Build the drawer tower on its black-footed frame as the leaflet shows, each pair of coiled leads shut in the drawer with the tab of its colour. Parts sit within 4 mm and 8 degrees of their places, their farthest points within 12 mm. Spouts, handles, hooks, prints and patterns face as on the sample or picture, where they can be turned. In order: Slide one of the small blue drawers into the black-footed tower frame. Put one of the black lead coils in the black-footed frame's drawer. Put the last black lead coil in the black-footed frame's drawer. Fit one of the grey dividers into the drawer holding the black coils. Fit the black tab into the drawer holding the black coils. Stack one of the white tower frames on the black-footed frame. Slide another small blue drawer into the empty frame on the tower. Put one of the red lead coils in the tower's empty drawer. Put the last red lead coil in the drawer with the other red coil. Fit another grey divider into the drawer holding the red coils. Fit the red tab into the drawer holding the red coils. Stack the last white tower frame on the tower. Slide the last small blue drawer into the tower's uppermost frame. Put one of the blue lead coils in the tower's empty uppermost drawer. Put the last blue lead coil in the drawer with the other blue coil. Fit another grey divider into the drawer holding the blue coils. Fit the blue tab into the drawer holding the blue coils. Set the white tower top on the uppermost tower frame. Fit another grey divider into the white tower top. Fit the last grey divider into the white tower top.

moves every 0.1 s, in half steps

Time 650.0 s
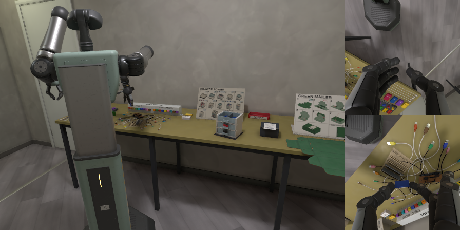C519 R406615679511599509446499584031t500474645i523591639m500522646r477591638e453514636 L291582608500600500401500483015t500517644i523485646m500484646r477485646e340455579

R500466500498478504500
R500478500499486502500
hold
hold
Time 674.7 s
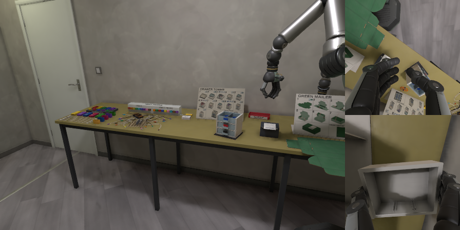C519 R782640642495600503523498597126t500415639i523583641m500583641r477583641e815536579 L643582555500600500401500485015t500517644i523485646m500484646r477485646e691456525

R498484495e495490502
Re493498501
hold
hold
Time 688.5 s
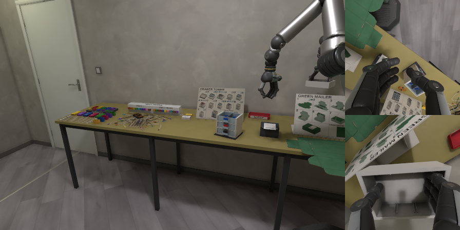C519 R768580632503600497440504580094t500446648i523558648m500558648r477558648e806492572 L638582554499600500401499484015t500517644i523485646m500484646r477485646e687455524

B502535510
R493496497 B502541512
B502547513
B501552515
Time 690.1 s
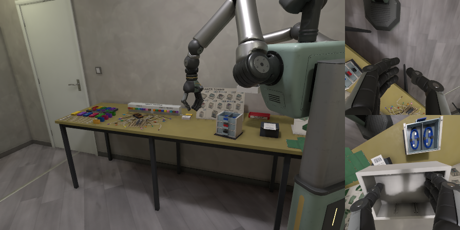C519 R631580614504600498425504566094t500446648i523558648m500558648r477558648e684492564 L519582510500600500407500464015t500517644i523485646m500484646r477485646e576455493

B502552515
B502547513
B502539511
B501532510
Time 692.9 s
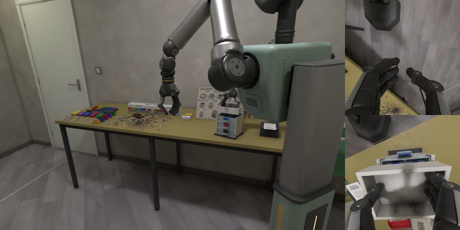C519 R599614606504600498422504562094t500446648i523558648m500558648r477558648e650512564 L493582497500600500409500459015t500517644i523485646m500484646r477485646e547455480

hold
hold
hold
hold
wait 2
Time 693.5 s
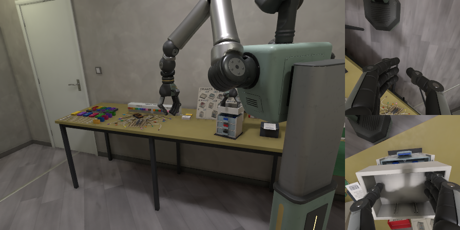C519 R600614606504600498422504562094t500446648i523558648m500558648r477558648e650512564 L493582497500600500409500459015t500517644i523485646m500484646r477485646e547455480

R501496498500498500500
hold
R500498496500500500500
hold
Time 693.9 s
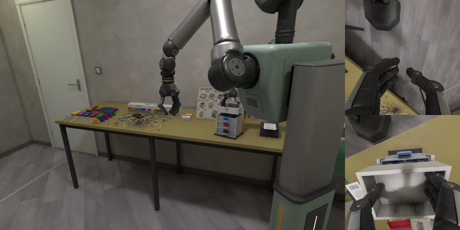C519 R599613606504600498421504562094t500446648i523558648m500558648r477558648e650512564 L493582497500600500409500459015t500517644i523485646m500484646r477485646e547455480

hold
R499500497502500501500
R496504498503500503500
R494508498503498503500
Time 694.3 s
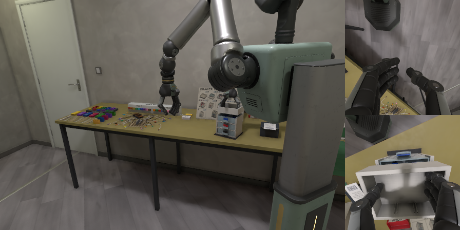C519 R599614606503600499421502562094t500446648i523558648m500558648r477558648e651512564 L493582497500600500409500459015t500517644i523485646m500484646r477485646e547455480

R495506496503498503500
R495502496
hold
hold
hold
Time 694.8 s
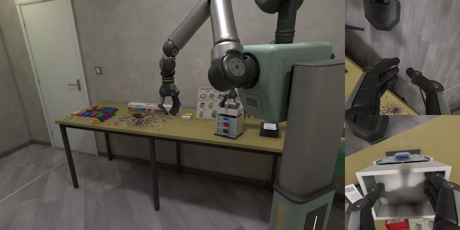C519 R598615606501600500421501561094t500446648i523558648m500558648r477558648e651513564 L493582497500600500409500459015t500517644i523485646m500484646r477485646e547455480

hold
R499502493
R494506489502502501500
R495510491
R498514495
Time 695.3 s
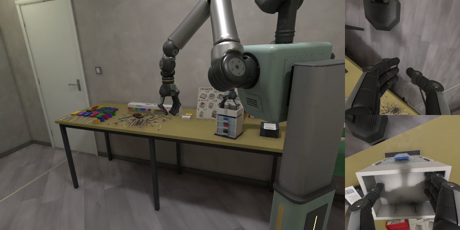C519 R597617605501600501421500562094t500446648i523558648m500558648r477558648e651514564 L493582497500600500409500459015t500517644i523485646m500484646r477485646e547455480

R500516496
R500514496
R502512496500500500500
hold
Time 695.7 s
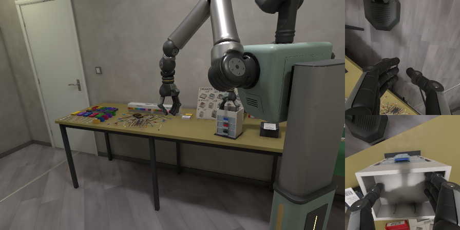C519 R597619605501600501421501562094t500446648i523557648m500557648r477558648e651516564 L493582496500600500409500459015t500517644i523485646m500484646r477485646e547455480

hold
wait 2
R502506496t500499499i500496499m500497499r500497499
R502504496t500510499i500490499m500491499r500491499
R502500496t500523498i500484500m500485500r500485500
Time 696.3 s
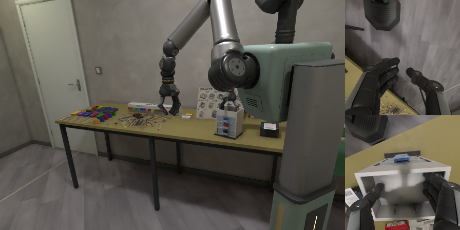C519 R597619605501600501421500562084t500450647i523552647m500552647r477553648e651516565 L493582497500600500409500459015t500517644i523485646m500484646r477485646e547455481

R503498497t500527496i500482499m500484499r500484499
Rt500523495i500484499m500485499r500485499
Rt500517495i500486498m500487498r500487498
Rt500492500i500499500m500497500r500497499
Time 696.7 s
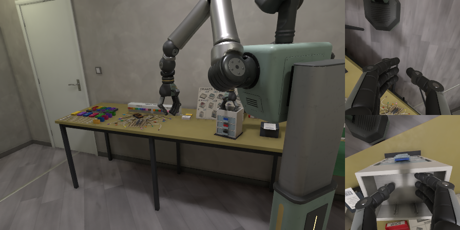C519 R597619605501600501421501562041t500475643i523533646m500534646r477535646e651516565 L493582497500600500409500459015t500517644i523485646m500484646r477485646e547455480

R501494498t500484501i500506500m500505500r500504500
R501490498t500480502i500511501m500510501r500509501
R499492497t500485501i500510500m500510500r500509500
Ri500506500m500506500
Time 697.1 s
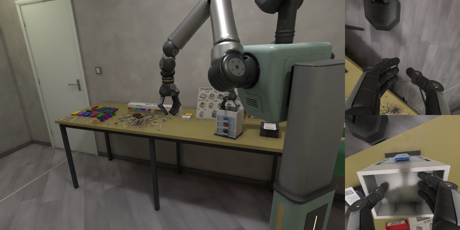C519 R597618605501600501421501562070t500456645i523544647m500544647r477543647e651515564 L493582497500600500409500459015t500517644i523485646m500484646r477485646e547455480

hold
R501498498
R501488498r500501500
R501470498
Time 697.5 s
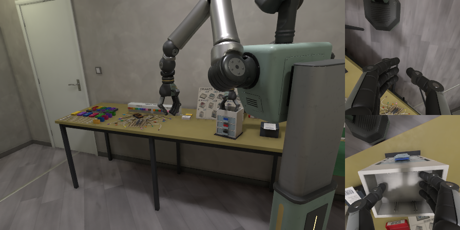C519 R597617605501600501421501562074t500453645i523545647m500545647r477545646e651515564 L493582497500600500409500459015t500517644i523485646m500484646r477485646e547455480

R493450491
R485436479
R477438471
R476458469
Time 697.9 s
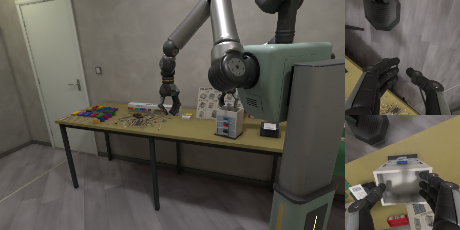C519 R593605601501600501421500562074t500453645i523545647m500545647r477545646e652508563 L493582496500600500409500459015t500517644i523485646m500484646r477485646e547455480

R482480475
R490492487
hold
hold
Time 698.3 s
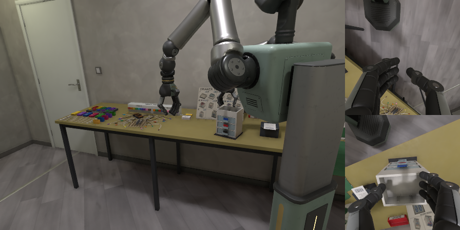C519 R591603598501600501421501562074t500453645i523545647m500545647r477545646e651507563 L493582497500600500409500459015t500517644i523485646m500484646r477485646e547455480

hold
hold
B501501500
B504504500
R501498498 B509509500
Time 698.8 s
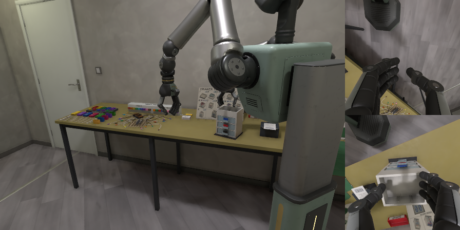C519 R591603599501600501421501562074t500453645i523545647m500545647r477545646e650507563 L492582497499600500409500459015t500517644i523485646m500484646r477485646e546455481

B514514500
B518518500
B522522500
B526527500
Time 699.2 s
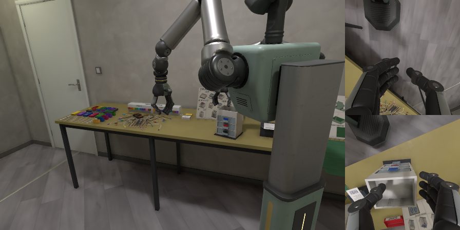C519 R581603603501600500421501562074t500453645i523545647m500545647r477545646e640507567 L482582501500600500409500459015t500517644i523485646m500484646r477485646e536456485

B531531500
B534534500
B537537501
B540541500
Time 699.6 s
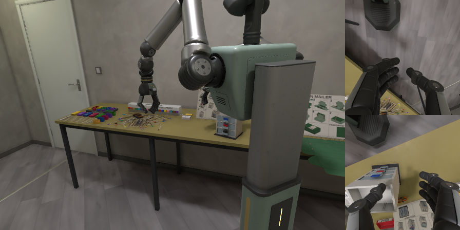C519 R562603610501600501421501562074t500453645i523545647m500545647r477545646e621507575 L463582508499600500409499459015t500517644i523485646m500484646r477485646e517455492

B543544500
B545546500
B547547501
B549550500
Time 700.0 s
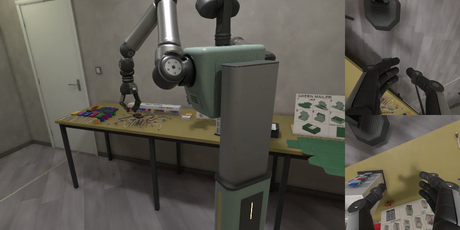C519 R536603620501600501421501562074t500453645i523545647m500545647r477545646e595507585 L437582518500600500409500459015t500517644i523485646m500484646r477485646e491455502

B550551500
B551552500
B551551501
B552553500
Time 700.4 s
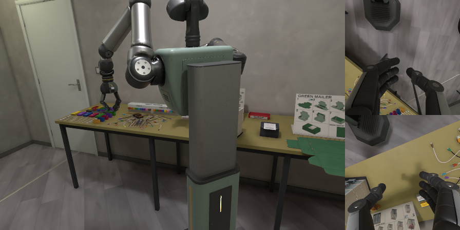C519 R506603631501600501421501562074t500453645i523545647m500545647r477545646e566507596 L408582529500600500409500459015t500517644i523485646m500484646r477485646e462455513

B552552500
B551551500
B550550501
B548548500
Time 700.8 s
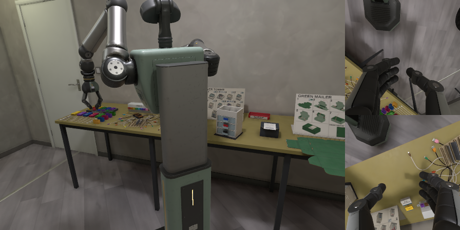C519 R477603643501600501421501562074t500453645i523545647m500545647r477545646e537507607 L378582541500600500409500459015t500517644i523485646m500484646r477485646e433455524

B546546500
B542543500
B539540500
R504498495500500500500 B537537500
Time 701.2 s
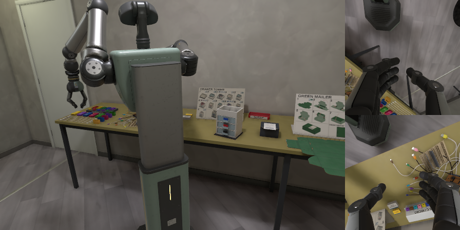C519 R452603652502600501421501562074t500453645i523545647m500545647r477545646e512507617 L353582550500600500409500459015t500517644i523485646m500484646r477485646e408455534

B534535500
B529530500
R503498499 B526526500
B522522501
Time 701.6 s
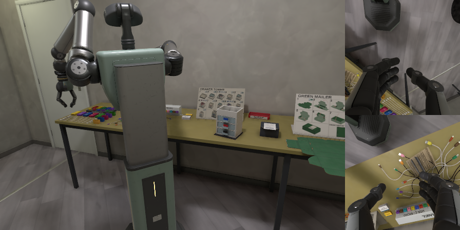C519 R434603659502600500421501562074t500453645i523545647m500545647r477545646e494507624 L335582557500600500409500459015t500517644i523485646m500484646r477485646e390455541

B517517500
B512513500
B509509500
hold
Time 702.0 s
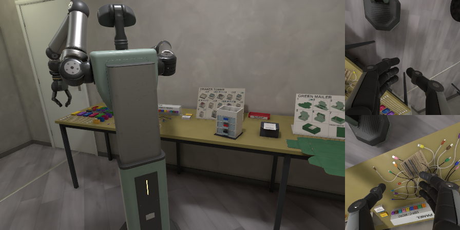C519 R426603662502600500421501562074t500453645i523545647m500545647r477545646e486507627 L327582560500600500409500459015t500517644i523485646m500484646r477485646e382455544

hold
hold
hold
hold
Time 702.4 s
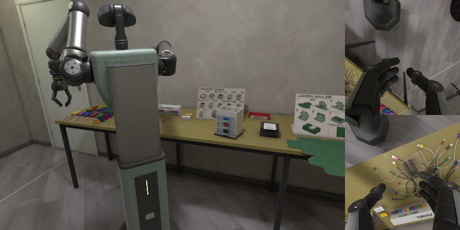C519 R427603662502600500421501562074t500453645i523545647m500545647r477545646e486507627 L328582560499600500409500459015t500517644i523485646m500484646r477485646e382455544

hold
R497518501502494501500t500501500i500499500m500499500r500499500
R500540506501486503500t500504500i500495500m500496500r500495500
R502566512502476505500t500507500i500492500m500492500r500492500
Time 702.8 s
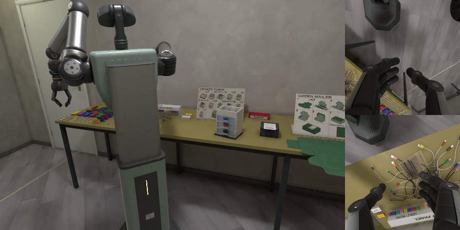C519 R426608663501600501418500558073t500454645i523544647m500544647r477544646e485510627 L327582560500600500409500459015t500517644i523485646m500484646r477485646e382455544

R501588518503470508500t500510500i500490500m500489500r500489500
R501602520503466508500t500511500i500489500m500488500r500489500
R498604521503464508500t500511500i500488500m500488500r500488500
R498604521503464508500t500512500i500488500m500488500r500488500
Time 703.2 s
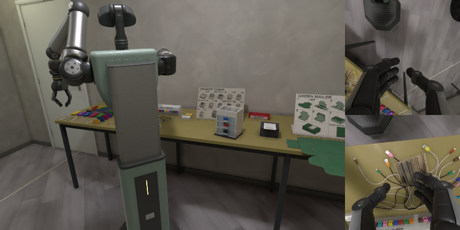C519 R426629668496600502407495536049t500465645i523532647m500531647r477532647e484522629 L328582560500600500409500459015t500517644i523485646m500484646r477485646e382455544

R499596519503466508500t500512500i500488500m500488500r500488500
R499574513501472507500t500513500i500488500m500488500r500488500
R499548508502482505500t500513500i500488500m500488500r500488500e488546497
R500522504501492503500t500513500i500493500m500494500r500490500e493532497
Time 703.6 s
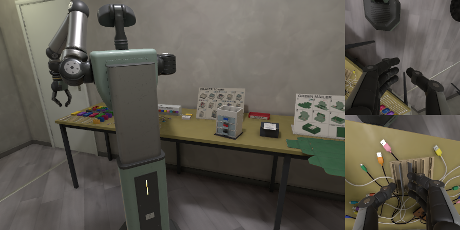C519 R425645672491600502402490516021t500478645i523517647m500517647r477518647e481533629 L328582560500600500409500459015t500517644i523485646m500484646r477485646e382455544

R503506499t500506500i500495500m500494500r500495500
Rt500506500i500496500m500496500r500496500
Rt500505498i500496499m500496499r500497499
Rt500502500i500498500m500498500r500499500
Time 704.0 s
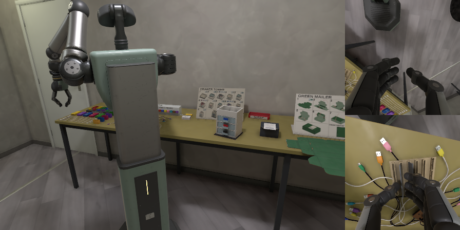C519 R425646672490600501402490515007t500486645i523512647m500511647r477511647e481535629 L328582560500600500409500459015t500517644i523485646m500484646r477485646e382455544

Rt500501500i500499500m500499500r500499500
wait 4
R499504502
R500508506502500501500
R500510506
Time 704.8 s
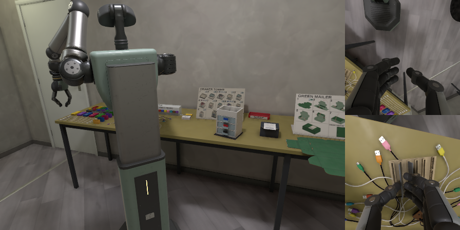C519 R425647673490599502402490515006t500487645i523511647m500511647r477510647e480536628 L328582560500600500409500459015t500517644i523485646m500484646r477485646e382455544

R500510506
hold
hold
R501498498
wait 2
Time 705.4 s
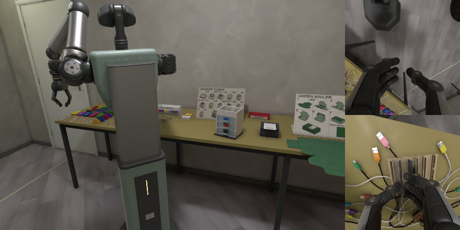C519 R425649674490599502402490515006t500487645i523511647m500511647r477510647e479537628 L328582560500600500409500459015t500517644i523485646m500484646r477485646e382455544

R504504500
R508512501
R506514500502500501500
R503512499
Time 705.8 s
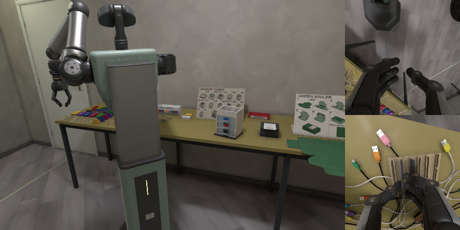C519 R426651675490599503402489515006t500487645i523511647m500511647r477510647e479539628 L328582560500600500409500459015t500517644i523485646m500484646r477485646e382455544

R502512496
R500512496
R494508498
R492502499
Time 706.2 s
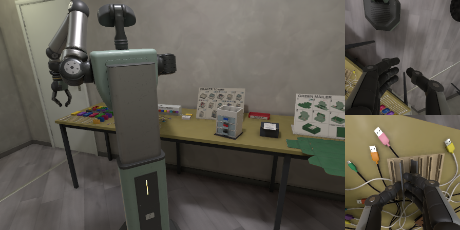C519 R425654675490599503402489515006t500487645i523511647m500511647r477510647e478541627 L328582560500600500409500459015t500517644i523485646m500484646r477485646e382455544

R494498500
hold
hold
R502498496
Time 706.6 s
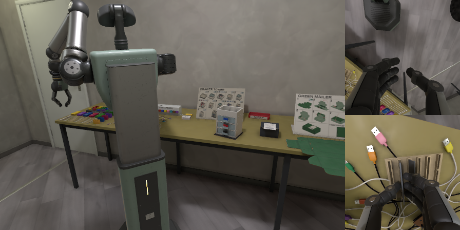C519 R424654675490599503402489515006t500487645i523511647m500511647r477510647e477541627 L328582560500600500409500459015t500517644i523485646m500484646r477485646e382455544

hold
hold
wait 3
R503496497
hold
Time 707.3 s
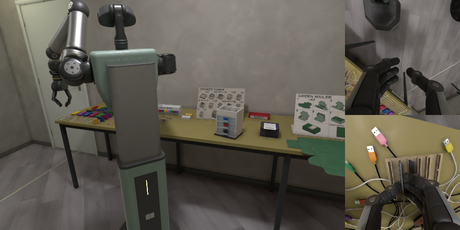C519 R424654675490599503402489515006t500487645i523511647m500511647r477510647e477541627 L328582560500600500409500459015t500517644i523485646m500484646r477485646e382455544

hold
hold
Rt500504500i500497500m500496500r500497500
Rt500506500i500495500m500495500r500495500
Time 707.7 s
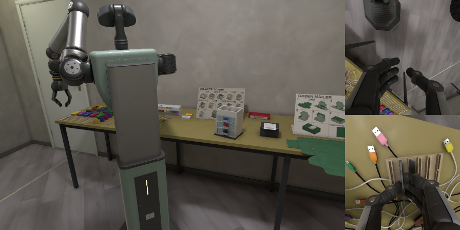C519 R425654675490599503402489515004t500488645i523510647m500510647r477510647e477541627 L328582560500600500409500459015t500517644i523485646m500484646r477485646e382455544

Ri500495500m500494500r500495500
Rt500502499i500500499m500499499r500500499
Rt500511494i500495497m500494497r500495497
Rt500521488i500490495m500489494r500490495
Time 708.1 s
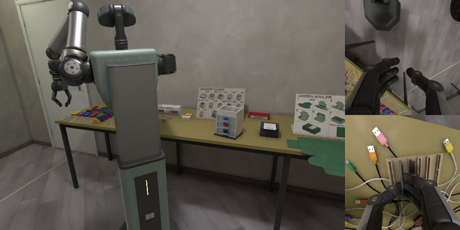C519 R425654675490599503402489515000t500491645i523508646m500507647r477508646e477541627 L328582560500600500409500459015t500517644i523485646m500484646r477485646e382455544

Rt500526483i500486493m500485492r500486493
Rt500525485
R501492498m500485493
R501482498i500487494r500486494
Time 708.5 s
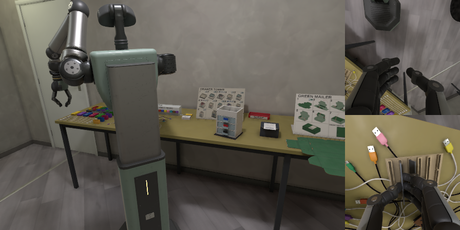C519 R425654675490599503402489515000t500492644i523507646m500507646r477507646e477541627 L328582560500600500409500459015t500517644i523485646m500484646r477485646e382455544

R501468498
R501456498
R502456496
R501464498
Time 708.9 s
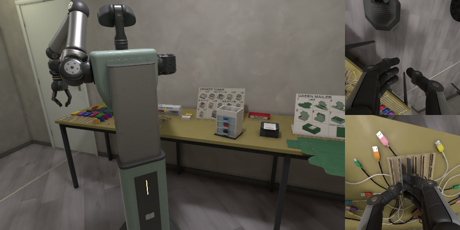C519 R425646675490599503402489515000t500492644i523507646m500507646r477507646e480536628 L328582560500600500409500459015t500517644i523485646m500484646r477485646e382455544

R500478496
R499488497
hold
hold
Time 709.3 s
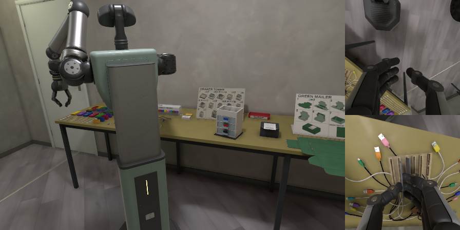C519 R424643675490599503402489515000t500492644i523507646m500507646r477507646e481534629 L328582560500600500409500459015t500517644i523485646m500484646r477485646e382455544

hold
hold
R508482490e506484502
R517464485
R531440478
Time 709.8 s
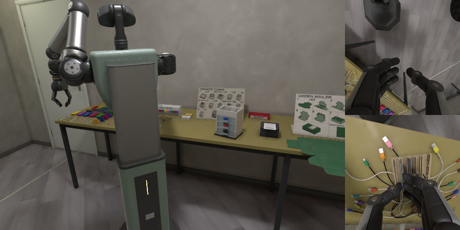C519 R427638673490599503402489515000t500492644i523507646m500507646r477507646e484530629 L327582560500600500409500459015t500517644i523485646m500484646r477485646e382455544

R539424468499498502500
R544412466
R547410465e564444492
R544410466e562442486
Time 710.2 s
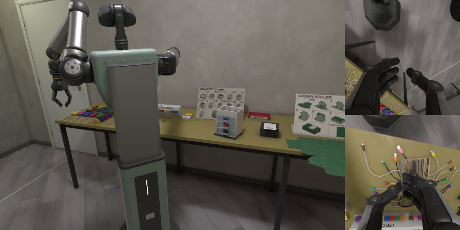C519 R437620666489599503402488514000t500492644i523507646m500507646r477507646e500518628 L328582560500600500409500459015t500517644i523485646m500484646r477485646e382455544

R542410465e561448482
R542410465500498500500e563454478
R540416467e557462478
R532434474e537470483
